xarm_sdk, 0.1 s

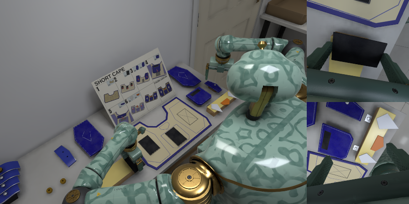R 432 -336 969, 0 0 -100, -82 -57 0, 110. L 401 256 869, -1 1 -100, -100 0 1, 99. Base. Camera -51 420 1746, 56 -38 -74, -63 -78 -8
right.set_servo_cartesian([432.2, -336.3, 968.7, -179.9, 0.2, -55.0])
right.set_gripper_position(850)
left.set_servo_cartesian([401.2, 255.8, 869.1, 179.7, 0.5, -90.2])
left.set_gripper_position(765)
base.move(0.0, 0.0, 0.0)

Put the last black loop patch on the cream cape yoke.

right.set_servo_cartesian([432.6, -336.7, 968.4, -179.9, 0.3, -55.0])
left.set_servo_cartesian([408.3, 199.9, 876.2, 179.6, 0.5, -90.3])
left.set_gripper_position(720)
base.move(-0.1, 0.1, 0.0)
